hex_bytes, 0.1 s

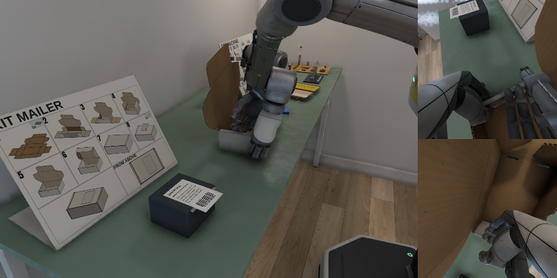R 78 390 900, -65 38 -66, 16 92 37, 26, tips 15 29 134, 25 72 136, 7 70 135, -11 70 130. L 147 466 874, -3 83 55, 32 -52 79, 7, tips 17 -39 133, 25 -61 134, 7 -63 134, -11 -65 131. Base. Camera 1282, 0 45 89, 100 0 0

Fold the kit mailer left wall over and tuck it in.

81280C7EB800800800BD380080080080080080080080080080080080080080B805800800800FFF800800800800800800800800800800800800800800800
